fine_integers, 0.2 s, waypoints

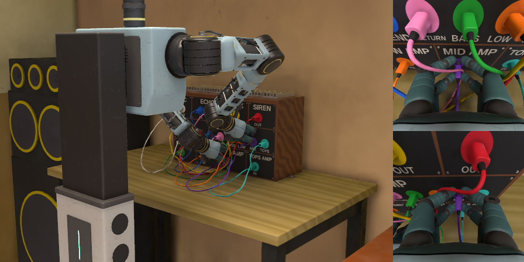R 579 -17 157, 88 0 -47, 0 -100 0, 6, tips 19 -11 131, 19 11 131, -19 12 131, -19 -12 131. L 577 97 65, 88 0 -48, 0 -100 0, 7, tips 19 11 131, 19 -12 131, -19 -13 131, -19 12 131. Base. Camera -918 -1090 511, 74 65 -18, 66 -75 0
57921,-1656,15739,26945,-53,16148,634,1859,-1124,13093,1857,1130,13122,-1857,1197,13118,-1857,-1230,13128,57698,9727,6536,26980,77,16090,670,1856,1119,13127,1857,-1170,13112,-1857,-1251,13103,-1857,1159,13095,0,0,0

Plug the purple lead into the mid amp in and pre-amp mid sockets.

58343,-1668,15721,26894,-56,16217,463,1859,-891,13099,1857,883,13120,-1857,-253,12468,-1857,171,12531,58150,9778,6512,26939,109,16174,454,1853,879,13131,1857,-903,13106,-1857,95,12555,-1857,-120,12564,20,0,-1
